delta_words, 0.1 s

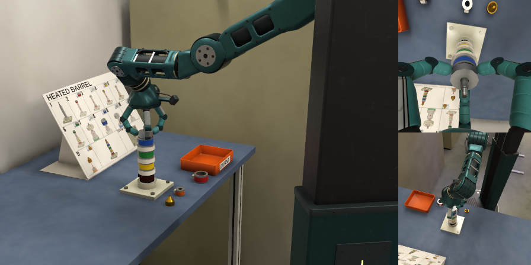R -156 483 1396, -1 100 0, -74 0 -67, 44, tips 0 -30 136, 26 15 137, -26 15 137. Base. Camera 652, 0 32 95, 100 0 0

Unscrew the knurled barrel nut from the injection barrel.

R right 1 cw 1 open 1t500501500i500500500m500500500 B500500500
